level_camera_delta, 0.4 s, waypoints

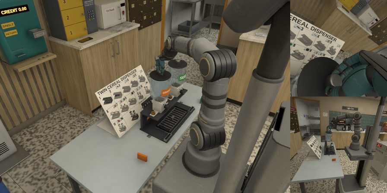R 75 504 945, 0 100 0, -34 0 94, 20, tips 13 22 104, 18 55 106, 4 54 105. Base. Camera 887, -1 57 82, 100 1 0

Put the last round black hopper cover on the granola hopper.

R500509500500500500485t503521493i499486495m500495498 B500500500
